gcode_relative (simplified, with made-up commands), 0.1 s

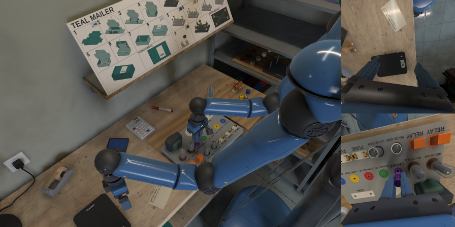R 462 44 922, -1 0 -100, 17 99 0, 18. L 501 495 1046, 0 0 -100, -86 50 0, 94. Base. Camera 85 670 1880, 44 -52 -73, -80 -59 -7

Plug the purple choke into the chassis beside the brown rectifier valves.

T1 G91 G1 X0.0 Y0.0 Z-4.3 A0.0 B0.0 C0.0 S0.1
